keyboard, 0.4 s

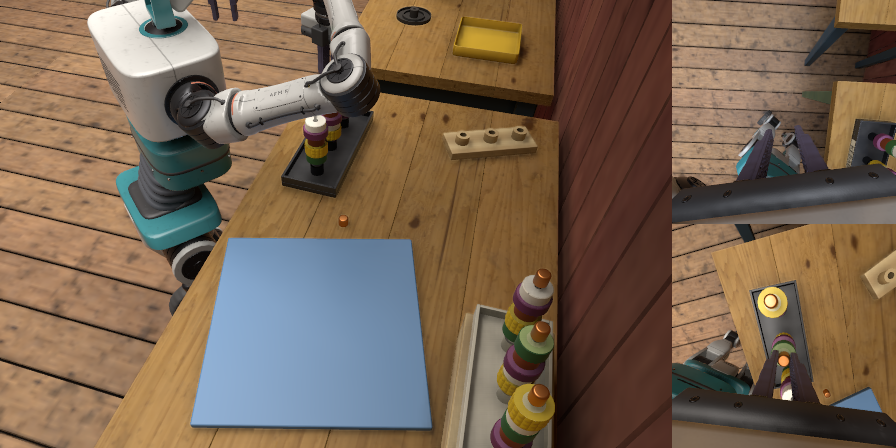R -14 677 1072, 0 100 0, 78 0 -63, 21. L -293 630 1342, 1 100 1, 100 -1 -9, 40. Base. Camera 870, 0 73 68, 100 0 0

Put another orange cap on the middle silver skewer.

R> z13
